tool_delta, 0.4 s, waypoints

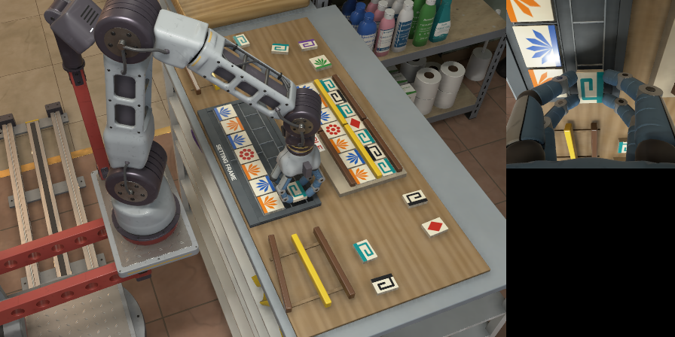R 104 1116 869, 1 100 0, 93 -1 36, 31, tips 18 -24 146, 18 23 146, -18 23 146, -18 -24 146. Base. Camera 1165, 0 77 64, 100 0 0

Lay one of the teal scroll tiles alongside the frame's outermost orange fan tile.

R500500513500500500486t500508497i500487496m500487496r500513496 B500500500
